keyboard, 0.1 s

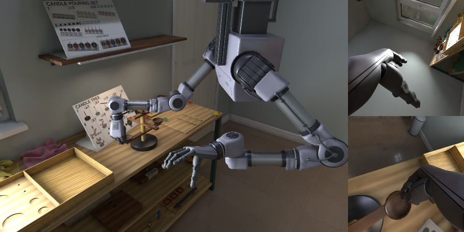R -263 740 1195, 14 90 40, -5 41 -91, 0, tips 14 40 124, 21 55 125, 5 53 125, -12 43 56, -28 40 51. L 25 542 663, -53 61 -59, 78 62 -5, 96, tips 15 12 123, 26 -105 124, 5 -106 125, -16 -106 122, -40 -102 103. Base. Camera 851, 1 44 90, 100 -1 0

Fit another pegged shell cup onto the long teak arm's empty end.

R> z2 thumb 0 -3 0 index 0 2 -1 middle 0 3 -1
